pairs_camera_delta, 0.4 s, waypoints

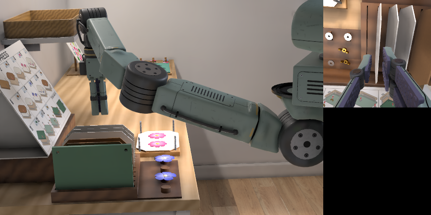R -175 0 1528, 4 96 26, 6 26 -96, 18. Base. Camera 587, -3 -96 -27

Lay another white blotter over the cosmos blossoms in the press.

position x=-3 y=+50 z=+10 rotation rx=+0.1 ry=+2.5 rz=+0.8 | base forward=+0 left=+0 turn_left=+0.0
